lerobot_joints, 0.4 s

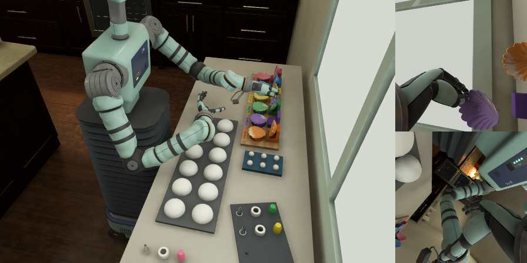R joints 20 20 -11 109 133 -85 -115, 404 -30 1054, 52 85 -8, -83 52 20, 81, tips 12 -13 102, 18 92 102, 3 92 103. L joints 49 12 -34 87 -7 -71 35, 653 60 1056, 71 42 -56, -69 53 -49, 1, tips 12 -32 104, 18 -45 106, 3 -46 105. Torso joints 301. Base. Camera 559 -1072 1811, -16 73 -66, 98 21 -1
{"right_j1.pos": 19.8, "right_j2.pos": 19.6, "right_j3.pos": -11.0, "right_j4.pos": 108.7, "right_j5.pos": 133.0, "right_j6.pos": -84.8, "right_j7.pos": -114.8, "right_grip.pos": 100, "right_thumb_x.pos": 12.3, "right_thumb_y.pos": -13.4, "right_thumb_z.pos": 101.7, "right_index_x.pos": 17.7, "right_index_y.pos": 91.9, "right_index_z.pos": 102.2, "right_middle_x.pos": 3.2, "right_middle_y.pos": 92.5, "right_middle_z.pos": 103.5, "left_j1.pos": 49.3, "left_j2.pos": 12.1, "left_j3.pos": -34.3, "left_j4.pos": 86.6, "left_j5.pos": -6.9, "left_j6.pos": -71.1, "left_j7.pos": 34.8, "left_grip.pos": 1, "left_thumb_x.pos": 12.5, "left_thumb_y.pos": -31.8, "left_thumb_z.pos": 104.4, "left_index_x.pos": 18.0, "left_index_y.pos": -44.8, "left_index_z.pos": 105.7, "left_middle_x.pos": 3.2, "left_middle_y.pos": -46.4, "left_middle_z.pos": 105.0, "t1.pos": 301.0, "forward.pos": 0.0, "left.pos": 0.0, "turn_left.pos": 0.0}

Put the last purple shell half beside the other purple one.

{"right_j1.pos": 19.2, "right_j2.pos": 19.6, "right_j3.pos": -10.8, "right_j4.pos": 109.5, "right_j5.pos": 132.4, "right_j6.pos": -83.7, "right_j7.pos": -113.7, "right_grip.pos": 100, "right_thumb_x.pos": 12.4, "right_thumb_y.pos": -13.6, "right_thumb_z.pos": 101.6, "right_index_x.pos": 17.4, "right_index_y.pos": 92.8, "right_index_z.pos": 102.3, "right_middle_x.pos": 3.2, "right_middle_y.pos": 92.7, "right_middle_z.pos": 103.5, "left_j1.pos": 47.8, "left_j2.pos": 9.8, "left_j3.pos": -39.0, "left_j4.pos": 75.9, "left_j5.pos": -19.1, "left_j6.pos": -66.0, "left_j7.pos": 45.8, "left_grip.pos": 1, "left_thumb_x.pos": 13.0, "left_thumb_y.pos": -35.5, "left_thumb_z.pos": 103.5, "left_index_x.pos": 17.2, "left_index_y.pos": -41.1, "left_index_z.pos": 104.3, "left_middle_x.pos": 3.3, "left_middle_y.pos": -45.6, "left_middle_z.pos": 104.6, "t1.pos": 300.5, "forward.pos": 0.0, "left.pos": -0.1, "turn_left.pos": 0.0}
